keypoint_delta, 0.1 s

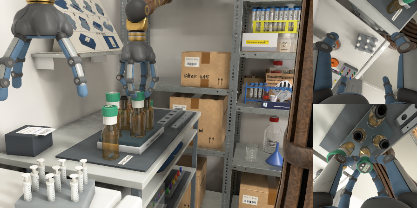R -66 185 1040, 0 100 0, 95 0 -32, 46, tips 0 -32 180, 32 0 180, 0 34 181, -34 0 180. L -254 107 668, 0 100 0, 50 0 87, 195, tips 0 110 179, 110 0 179, 0 -110 179, -110 0 179. Base. Camera 398, 0 22 98, 100 -1 0

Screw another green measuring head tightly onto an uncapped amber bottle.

R500505500516500498485500500t500509493i486500491m501483490r516500491 L500500500 B500500500
